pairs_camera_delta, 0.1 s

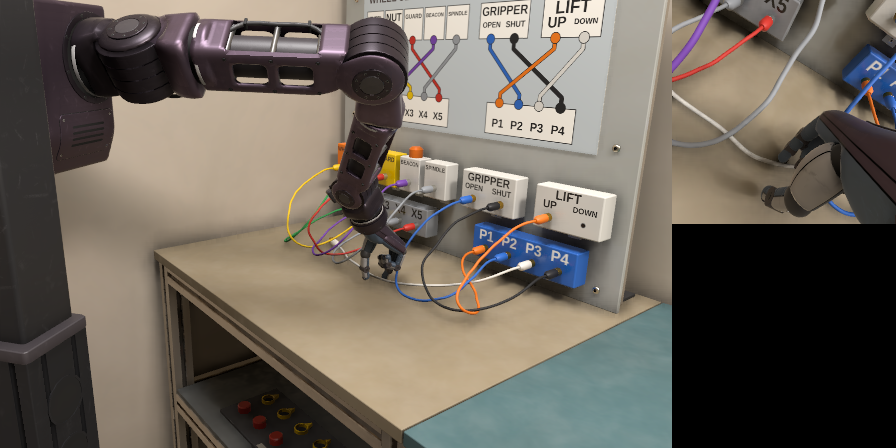R 75 93 1094, -21 91 35, 88 1 48, 17, tips 12 19 104, 13 60 105, 5 37 62, -9 34 55, -18 33 49. Base. Camera 408, 1 -96 -28

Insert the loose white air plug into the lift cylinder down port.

position x=-18 y=+5 z=-15 rotation rx=-1.3 ry=+0.7 rz=+0.0 grip=-1 thumb thumb_x=+0 thumb_y=+0 thumb_z=+0 index index_x=+0 index_y=-1 index_z=+0 middle middle_x=+0 middle_y=+0 middle_z=+0 little little_x=+1 little_y=+0 little_z=-1
